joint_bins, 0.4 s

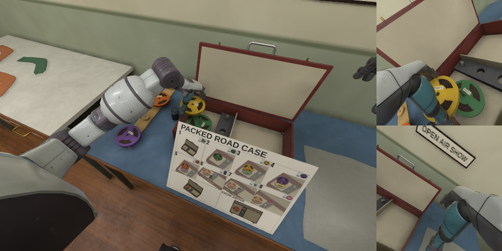R joints 80 55 -32 124 60 -103 47, 637 -274 415, 0 0 -100, 100 0 0, 119, tips 21 -14 152, 30 130 154, 6 130 155. L joints 47 43 -26 116 44 -77 15, 682 222 133, 2 0 -100, -92 40 -2, 119, tips 21 13 152, 30 -129 154, 6 -127 154. Torso joints 494. Base. Head 23 52. Camera 177 30 653, 57 24 -79, 39 -92 0

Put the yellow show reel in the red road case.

128 128 128 128 128 128 128 255 128 128 128 128 128 128 128 128 128 126 117 117 138 110 121 142 226 128 129 128 127 129 128 128 128 128 128 128 128 128 128 128
